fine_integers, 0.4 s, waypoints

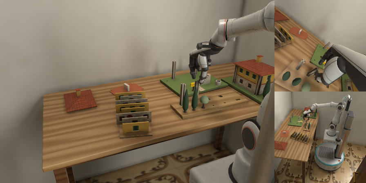R 536 -65 156, 0 0 -100, 100 -1 0, 20, tips 21 37 176, 22 95 178, 9 61 104, -14 57 93, -30 56 84. Base. Camera -329 565 621, 84 -30 -46, -35 -94 -3
53612,-6544,15607,22289,22122,25,2025,2135,3676,17606,2186,9519,17764,914,6142,10431,-1402,5702,9290,-3041,5560,8378,0,0,0

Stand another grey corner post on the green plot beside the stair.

53593,-6532,13586,22288,22117,35,2163,2138,3634,17702,2089,9652,17841,920,6228,10535,-1396,5744,9414,-2955,5535,8444,1,-3,0
